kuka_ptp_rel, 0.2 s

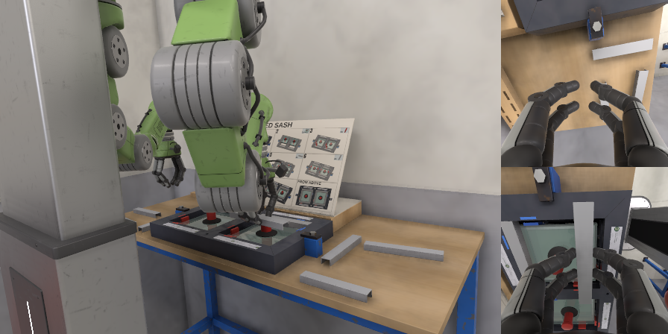R joints -31 -46 70 92 118 152 -31, 314 -46 94, 1 4 -100, -100 0 -1, 19, tips 19 -17 146, 18 18 146, -18 17 146, -18 -17 146. L joints 35 -13 65 66 107 162 61, 412 428 121, 0 0 -100, -98 20 0, 15, tips 18 16 147, 18 -15 147, -18 -16 147, -18 15 146. Torso joints 715. Base. Camera -318 -579 351, 75 64 -16, 64 -76 -7

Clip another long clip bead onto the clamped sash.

R: PTP_REL {A1 -4.57, A2 0.81, A3 -4.35, A4 2.26, A5 3.06, A6 -3.87, A7 7.68}
R: GRIP(3.6)
L: PTP_REL {A1 0.00, A2 -0.05, A3 0.13, A4 -0.07, A5 -0.06, A6 0.06, A7 -0.06}
